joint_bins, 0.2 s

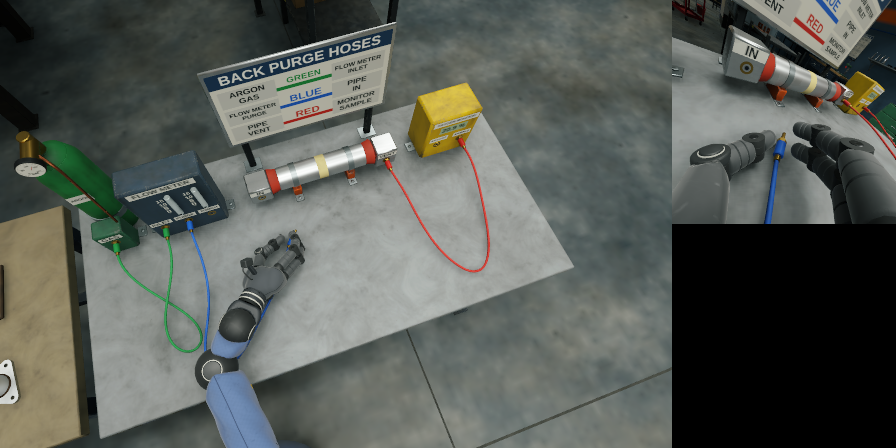R joints -6 1 -4 104 54 -25 57, 700 -463 35, 64 -69 -34, -55 -72 43, 20, tips 0 -22 176, 15 21 178, -15 20 178. Torso joints 879. Base. Camera 326 -429 992, 35 -17 -92, -45 -89 -1

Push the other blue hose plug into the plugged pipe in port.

128 128 128 126 127 129 130 33 128 128 128 128 128 128 128 128 128 128 128 128 128
